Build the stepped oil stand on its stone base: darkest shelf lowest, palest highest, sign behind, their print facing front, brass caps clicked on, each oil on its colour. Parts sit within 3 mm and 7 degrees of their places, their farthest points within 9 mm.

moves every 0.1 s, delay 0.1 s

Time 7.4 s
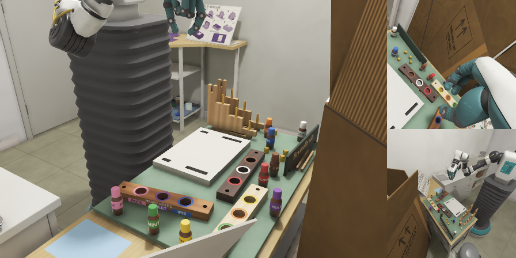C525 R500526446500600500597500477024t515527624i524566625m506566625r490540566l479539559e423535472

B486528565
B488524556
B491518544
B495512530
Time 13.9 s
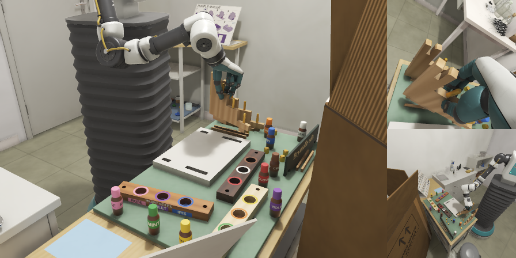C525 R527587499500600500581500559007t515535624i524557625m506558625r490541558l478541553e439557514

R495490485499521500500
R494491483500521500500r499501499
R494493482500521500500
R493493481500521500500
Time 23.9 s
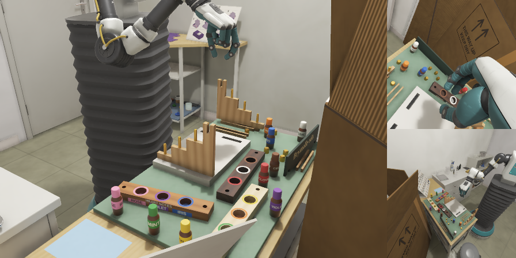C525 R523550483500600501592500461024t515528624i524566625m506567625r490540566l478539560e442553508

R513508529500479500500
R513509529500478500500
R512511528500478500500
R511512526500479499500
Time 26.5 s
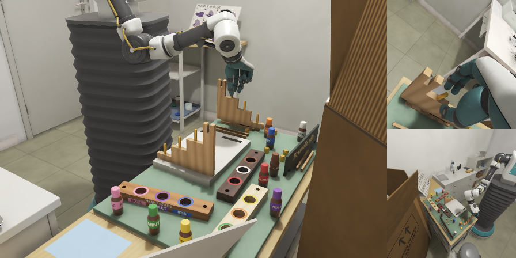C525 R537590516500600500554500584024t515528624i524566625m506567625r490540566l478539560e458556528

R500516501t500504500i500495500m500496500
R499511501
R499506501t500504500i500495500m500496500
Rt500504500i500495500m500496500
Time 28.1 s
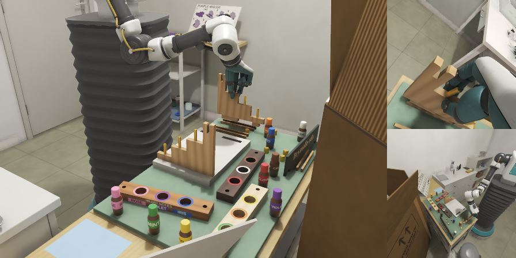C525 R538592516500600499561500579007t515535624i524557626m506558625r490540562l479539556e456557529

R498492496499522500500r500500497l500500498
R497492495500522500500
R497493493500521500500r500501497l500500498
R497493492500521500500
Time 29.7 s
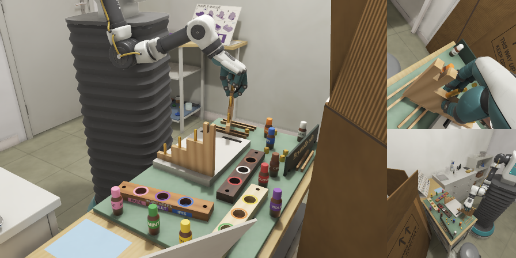C525 R534586501499600500598501479007t515535624i524556626m506557625r490542556l478541551e444562540

R498497488500522500500
R498498488500521500500
R498499489500521500500
R499498489499521500500
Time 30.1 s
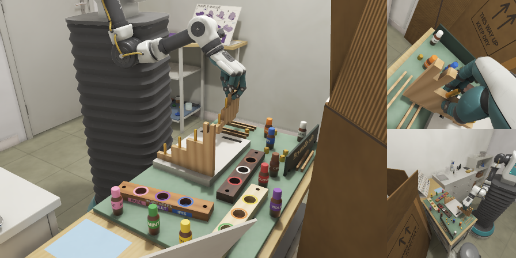C525 R533586495499600500585501448007t515535624i524556626m506557625r490542556l478541551e446562542

R499498490499522501500
R499498490500521501500
R498499491500521500500
R498499490500521500500
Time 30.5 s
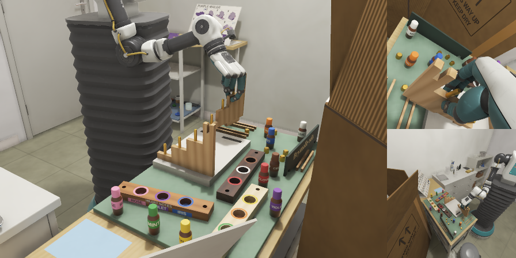C525 R532586491499600501567501426007t515535624i524556626m506557625r490542556l478541551e449561544

R498499491499522500500
R498499491500522500500
R498500493500521500500
R498500493500521500500
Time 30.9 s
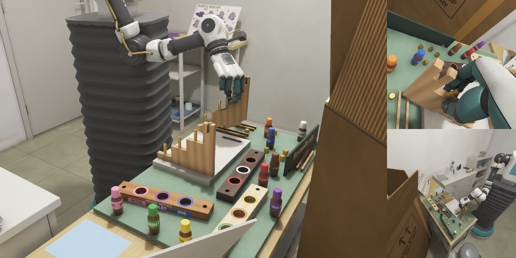C525 R532586487499600501542501409007t515535624i524556626m506557625r490542556l478541551e453560544

R498500493500522501500
R498499493500522500500
R498500494500522500500
R498501495500521500500
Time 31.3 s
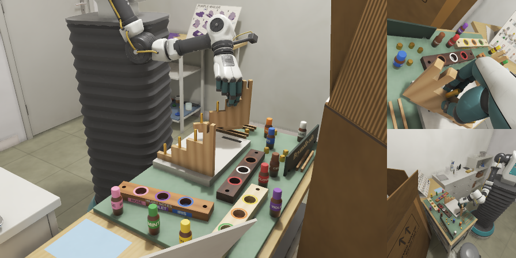C525 R531587484499600502514502401007t515535624i524556626m506557625r490542556l478541551e458558543

R498501495500521501500
R498500496500521501500
R498500496500521500500
R498501497500522500500
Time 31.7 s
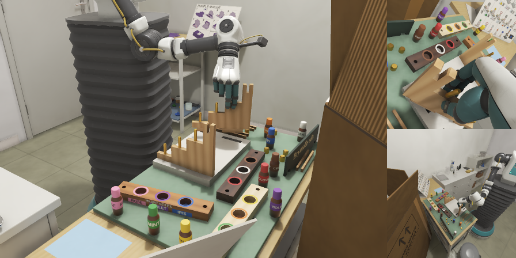C525 R530588481499600502486502401007t515535624i524556626m506557625r490542556l478541551e464555541

R498502498500521500500
R498501499500521500500
R498501500500518500500
R499500500500514500500
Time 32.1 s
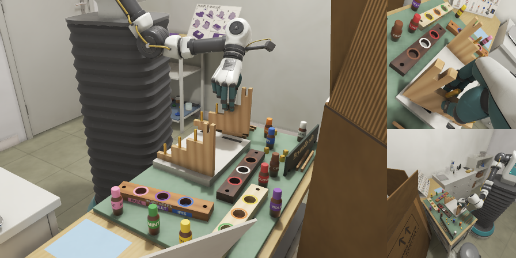C525 R530589480500600502458502409007t515535624i524556626m506557625r490542556l478541551e469552538

R499499501500509500500
R499499501
hold
R500498501500500500500
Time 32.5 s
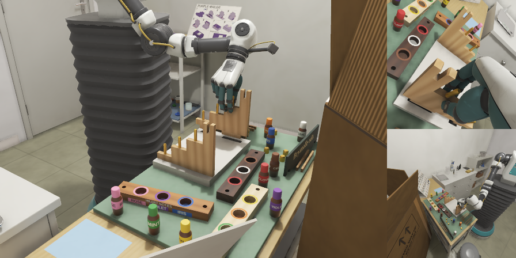C525 R530590480500600502445502416007t515535624i524556626m506557625r490542556l478541551e472550537

hold
hold
R500501502499501500500
R500504502498502501500
R500506502498502501500
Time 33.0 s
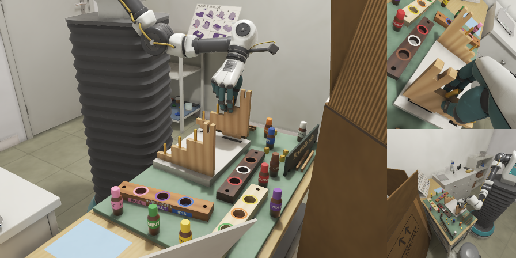C525 R530590480500600502445501417007t515535624i524556626m506557625r490542556l478541551e472549537

R500505501
R500505501
R499505501
R499503501
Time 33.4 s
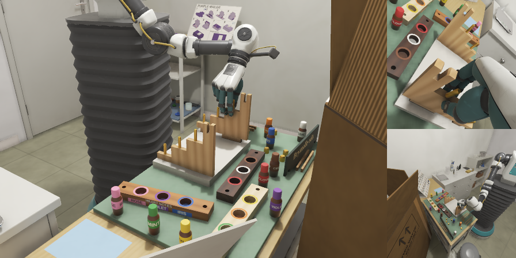C525 R530593480499600500443500418007t515535624i524556626m506557625r490542556l478541551e473549537

hold
hold
hold
R497504502499501499500t503523491i498487495m500490495r500501500
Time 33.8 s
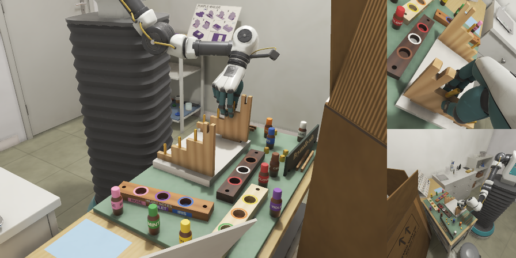C525 R530594479499600500443500418007t515535624i524556625m506557625r490542556l478541551e473549537

R497508503498501499500t503527489i497485494m500488494
R496510503t503528488
R496510504500500500500i496484493m499488494
R496511504500500499500
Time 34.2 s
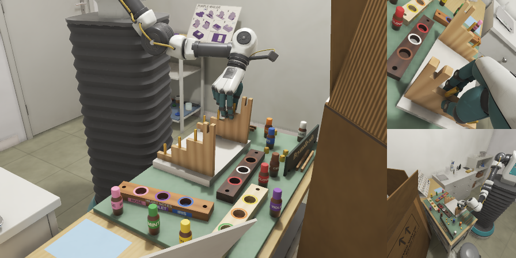C525 R530596479501600498443499418006t516535624i524556626m507557625r490543556l478541551e472550537

R496510504
R498505502
R499501501501500502500
R499500501
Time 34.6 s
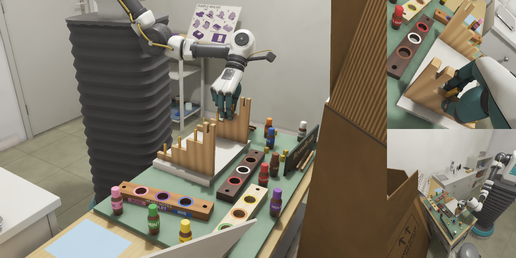C525 R530596480502600497443499418006t515535624i524556625m507557624r490543556l478541551e471550538

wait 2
R499501502t503521492i497489496m499491496
Rt501507498i499496499m500497499
Rt500499500i500501500m500501500
Rt500497500i500503500m500503500
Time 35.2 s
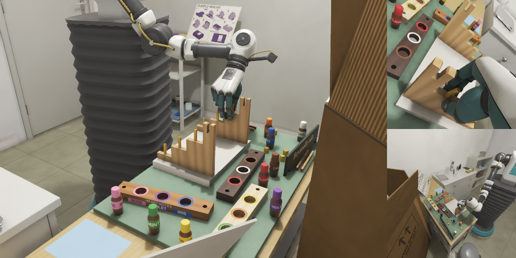C525 R530596480501600498442499418007t515535624i524556626m507557625r490543556l478541551e472550538

Rt500495500i500505500m500505500
Rt500492500i500510500m500509500r500500503l500499504
Rt500494500i500508500m500507501r500499504l500499503
Rt500497500r500498507l501498506
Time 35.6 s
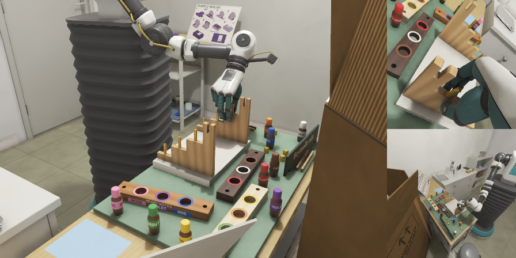C525 R530597480500600498443499418017t515529624i524562626m507562625r490543557l478541551e472550538

Ri500501500l500500503
Rt500501500r500501503l500500503
R500496501r500500502l500500502
R500487501r500500502
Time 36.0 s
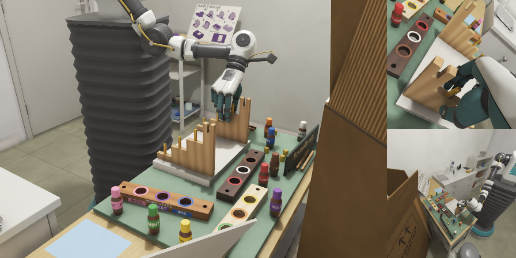C525 R529597480500600498443499418025t515526624i524567626m507567626r490541563l478540557e472550538

R499476501500499500500t500495500i500505500m499505500
R499469500500494500500t500486500i500514500m499514500l501500501
R498469499500489500500r500499501
R498473497500484500500
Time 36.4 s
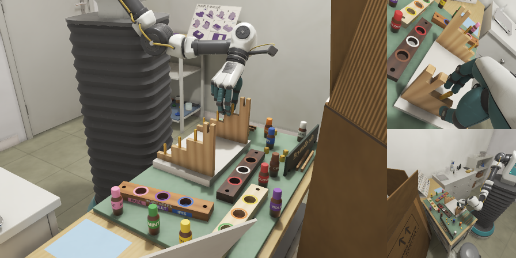C525 R530590480501600498445499417034t515522625i524571626m506572626r490541565l478540558e472550538

R497478494500482500500l500499501
R497482491500480500500
R497485488500480500500
R497488487500480500500
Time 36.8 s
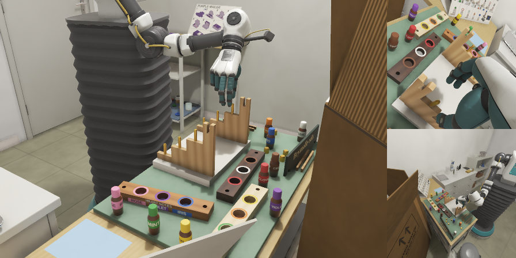C525 R529581477501600499466499406052t515513624i524580626m506581626r490540566l479539559e467553537

R498490486500479500500
R498493485500479500500
R498495483500480500500
R498499483500480500500
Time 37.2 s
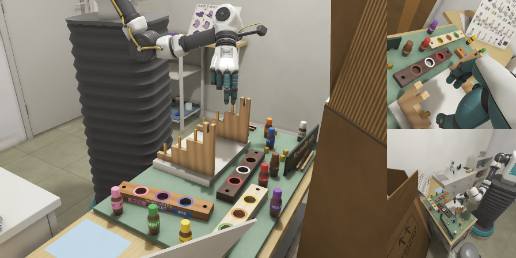C525 R528578471501600499493499400052t515513624i524580626m506581626r490540566l478539560e462555533

R499501482499480500500
R500504481499480500500
R501505480500480500500
R502509480500480500500
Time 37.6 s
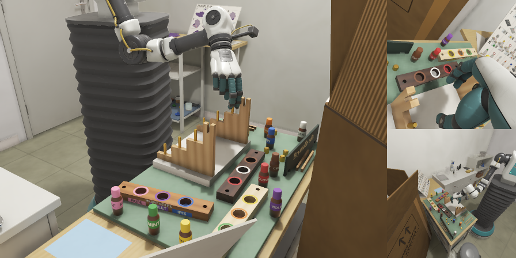C525 R528579464501600499520499402052t515513624i524580626m506581626r490540566l478539560e455556525

R503512479500480500500
R505515479500480500500
R506516478500480500500
R507519478500480500500
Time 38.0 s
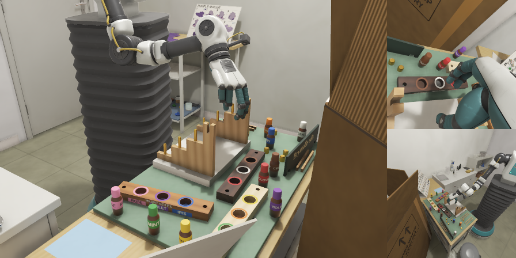C525 R529584455500600500546500411052t515513624i524580626m506581626r490540566l478539560e450555516

R509522478499480499500
R511525478499480499500
R512528478500480500500
R512530479500481500500
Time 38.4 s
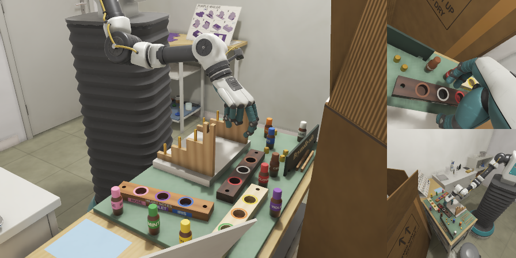C525 R533593446500600500568500427052t515513624i524580626m506581626r490540566l478539560e449551509

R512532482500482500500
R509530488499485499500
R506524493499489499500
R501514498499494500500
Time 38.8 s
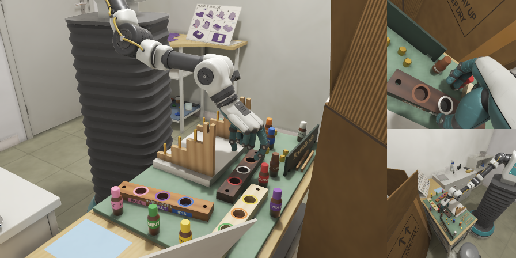C525 R537606438500600500584500446052t515513624i524580626m506581626r490540566l478539560e458544504

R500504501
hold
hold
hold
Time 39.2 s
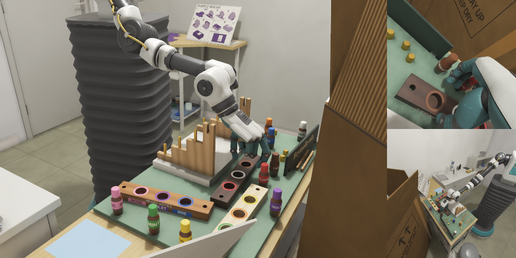C525 R538610438500600499587500450052t515513624i524580626m506581626r490540566l478539560e461542504

hold
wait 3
R498489502500496500500
R497480502500492500500
R494472502499488500500
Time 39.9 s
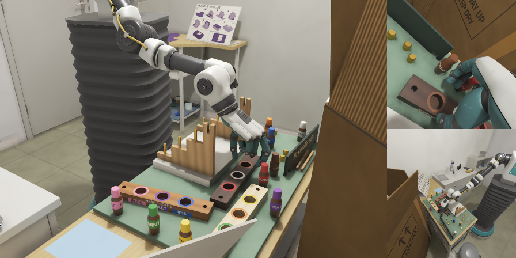C525 R538608438500600499588500453052t515513624i524580626m506581626r490540566l478539560e460543503

R492470503498485500500
R487469504498482501500
R484469504498481501500
R479469504499481501500
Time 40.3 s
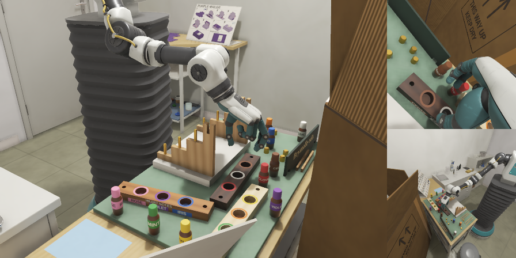C525 R534597438499600497596500472052t515513624i524580626m506581626r490540566l478539560e453543499

R475469505499482500500
R471468506498482500500
R469469506498484500500
R472473505499487500500
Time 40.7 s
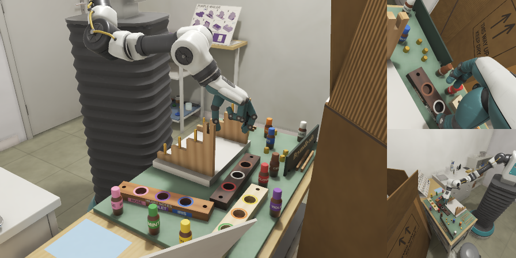C525 R525586440500600494600500496052t515513624i524580626m506581626r490540566l478539560e439541492

R477480505500491500500
R487490504
R495495502
R500498501
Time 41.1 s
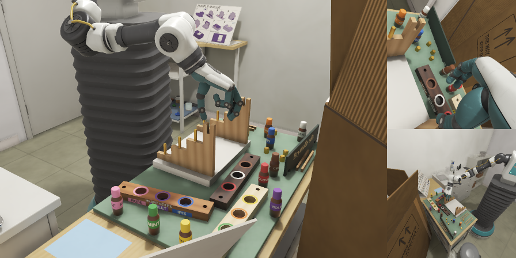C525 R517580441501600493600500507052t515513624i524580626m506581626r490540566l478539560e427536485

hold
hold
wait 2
B499498503
B498493510
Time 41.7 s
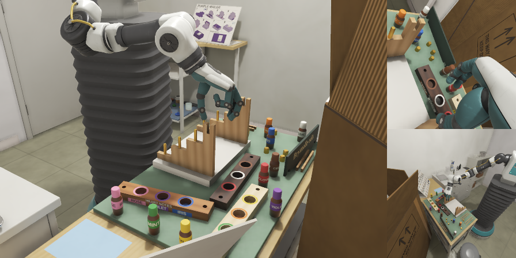C525 R517580441501600493600500507052t515513624i524580626m506581626r490540566l478539560e427536485

B496488517
B495483525
B493478531
B492474537
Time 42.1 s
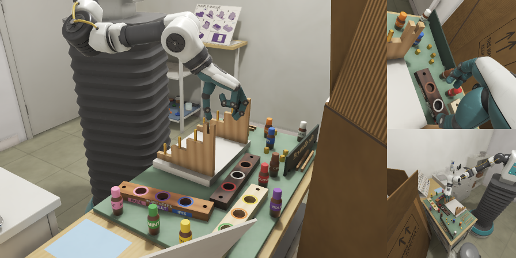C525 R521580441501600493599500511052t515513624i524580626m506581626r490540566l478539560e429536481

B491470542
B491467548
B490463553
B489461557
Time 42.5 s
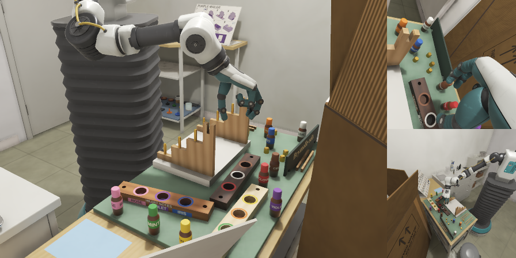C525 R532579442502600493597500523052t515513624i524580626m506581626r490540566l478539560e435536470

B489458559
B489457561
B488456562
B488457562
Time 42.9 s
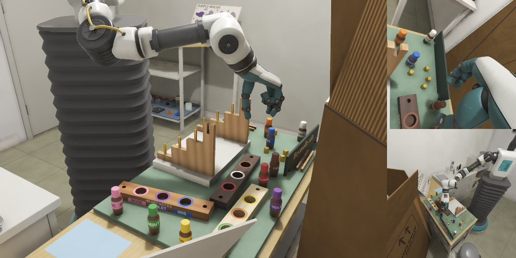C525 R547579445503600494592500539052t515513624i524580626m506581626r490540566l478539560e447536457

B488456562
B489458561
B489459559
B490462555
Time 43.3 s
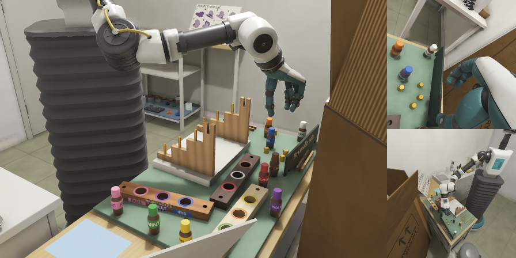C525 R562579451504600495583500555052t515513624i524580626m506581626r490540566l478539560e461536445

B490464550
B491467547
B491471541
B493476536
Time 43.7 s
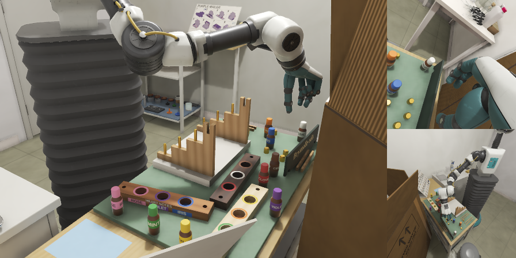C525 R573580458505600495574500567052t515513624i524580626m506581626r490540566l478539560e475536437

B494480529
B495485522
B496489515
B498495508
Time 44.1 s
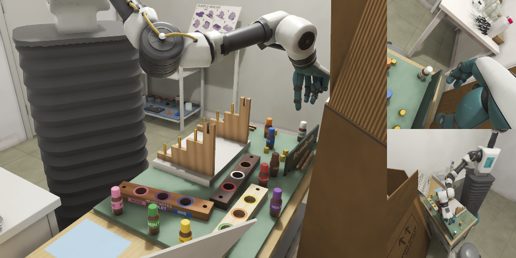C525 R580580463505600496568500573052t515513624i524580626m506581626r490540566l478539560e484536433

hold
hold
hold
hold
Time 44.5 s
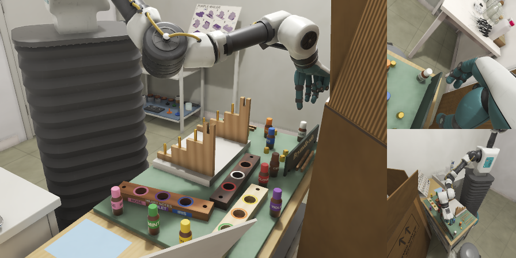C525 R580579464505600496567500574052t515513624i524580626m506581626r490540566l478539560e485536432

hold
R498497499500496500500
R496496499499492499500
R493495497499486498500
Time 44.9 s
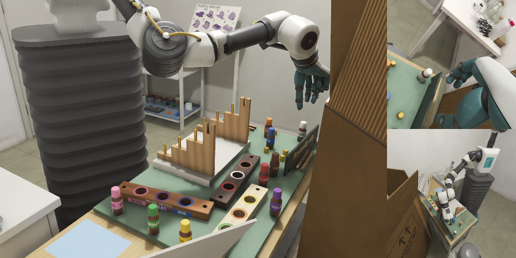C525 R580580464505600496566500575052t515513624i524580626m506581626r490540566l478539560e485536432

R489496495499483498500
R486496491499480498500
R482498488499480498500
R480499486499480498500
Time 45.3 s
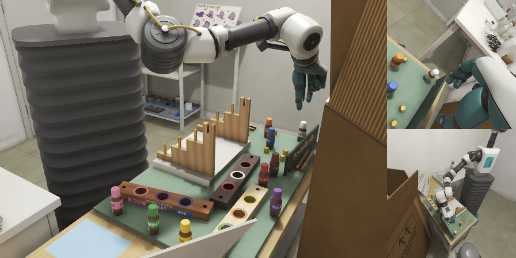C525 R577579462509600496548500588052t515513624i524580626m506581626r490540566l478539560e485532428

R478501485499480499500
R477502484500479498500
R476504483500479498500
R474505481500479498500
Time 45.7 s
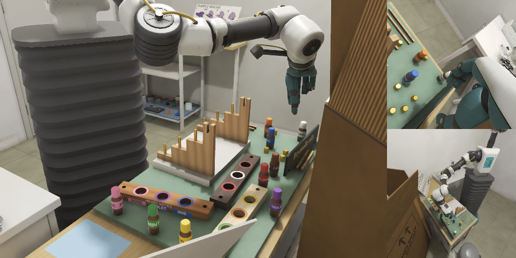C525 R570579457512599497526500597052t515513624i524580626m506581626r490540566l478539560e482525420

R474506481500480498500
R473507480500480498500
R473508481500480498500
R473509481500479498500
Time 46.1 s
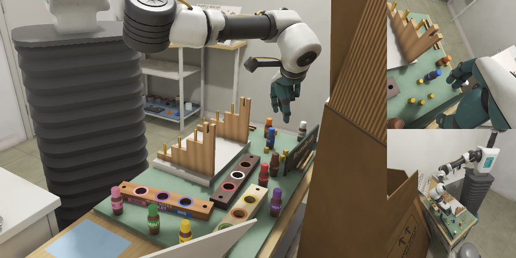C525 R560582448516599501495499600052t515513624i524580626m506581626r490540566l478539560e480517412

R473509481500479498500
R474511481500479498500
R474512481500480499500
R475513482501480499500
